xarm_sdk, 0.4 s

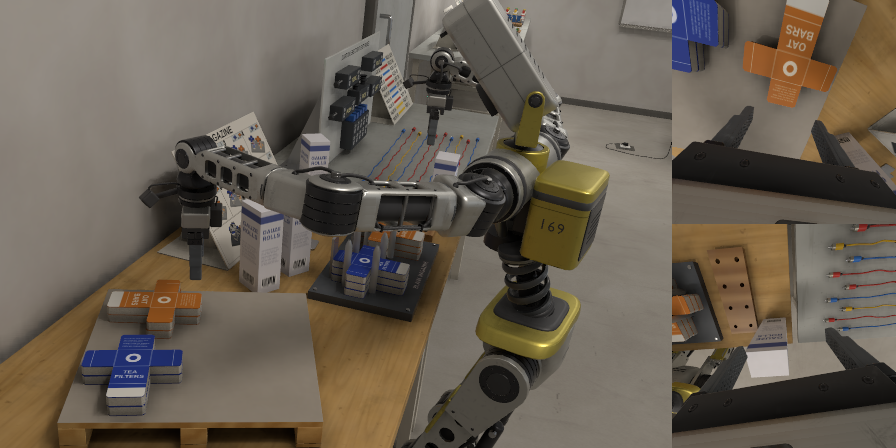R 410 -429 243, 0 0 -100, 40 -92 0, 110. L 474 462 169, 0 -1 -100, 63 -77 0, 82. Base. Camera -298 1323 771, 45 -80 -40, -85 -52 9
right.set_servo_cartesian([409.8, -429.0, 243.2, 180.0, 0.0, 23.7])
right.set_gripper_position(847)
left.set_servo_cartesian([474.2, 461.9, 169.3, 179.8, 0.3, 39.2])
left.set_gripper_position(630)
base.move(0.0, 0.0, 0.0)

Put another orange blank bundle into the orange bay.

right.set_servo_cartesian([409.7, -429.1, 243.2, 180.0, 0.0, 23.7])
left.set_servo_cartesian([475.5, 467.0, 134.6, 180.0, -0.2, 37.7])
